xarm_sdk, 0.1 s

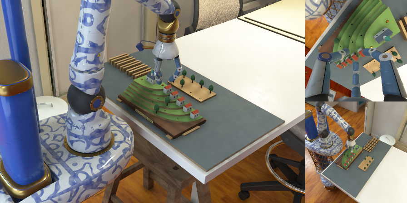R 403 35 138, -2 0 -100, 95 30 -2, 38, tips 0 -27 147, 23 14 147, -23 13 147. Base. Camera -459 -866 864, 56 62 -55, 76 -65 4
arm.set_servo_cartesian([402.9, 35.2, 138.5, -178.8, -0.5, 107.3])
arm.set_gripper_position(228)
arm.move_thumb(0.0, -27.3, 147.0)
arm.move_index(23.1, 13.8, 146.9)
arm.move_middle(-23.5, 13.2, 146.9)
base.move(0.0, 0.0, 0.0)

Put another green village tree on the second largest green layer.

arm.set_servo_cartesian([447.7, 65.6, 143.3, -179.4, -0.2, 108.8])
arm.set_gripper_position(227)
arm.move_index(23.4, 13.8, 147.0)
arm.move_middle(-23.4, 13.0, 146.9)
base.move(0.0, -0.2, 0.0)
